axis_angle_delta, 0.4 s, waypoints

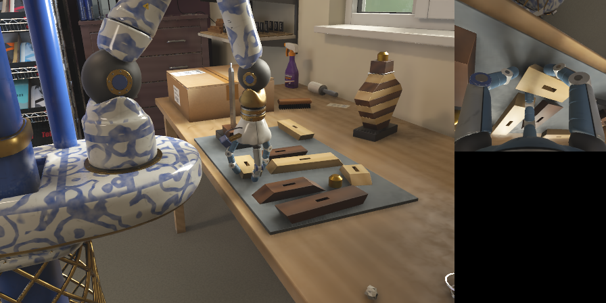R 369 54 29, 1 14 -99, 11 98 14, 51, tips 0 -30 146, 31 16 147, -31 16 147. Base. Camera 28 -791 431, 29 89 -36, 94 -33 -4

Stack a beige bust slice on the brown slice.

position: 0.0 0.0 0.0; gripper: 2.8; thumb: 0.0 1.0 -0.4; index: -2.0 -0.9 -0.8; middle: 2.0 -0.9 -0.8
base: 0.0 0.0 0.0
